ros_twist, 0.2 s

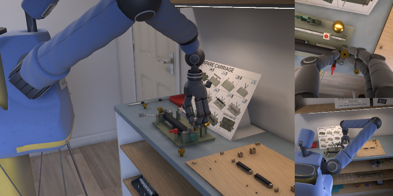R 685 -251 97, 0 1 -100, 36 -93 -1, 22, tips 0 -23 176, 15 21 178, -15 20 177. Base. Camera 323 -1454 597, 13 94 -30, 99 -15 -5

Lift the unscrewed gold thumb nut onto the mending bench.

twist: {linear: {x: 0.004, y: 0.002, z: 0.006}, angular: {x: -0.01, y: 0.01, z: -1.83}}
gripper: {position: 0.023}
thumb: {thumb_x: 0.000, thumb_y: 0.000, thumb_z: 0.000}
index: {index_x: 0.000, index_y: 0.000, index_z: 0.000}
middle: {middle_x: 0.000, middle_y: 0.006, middle_z: 0.000}
cmd_vel: {linear: {x: 0.000, y: 0.000}, angular: {z: 0.00}}
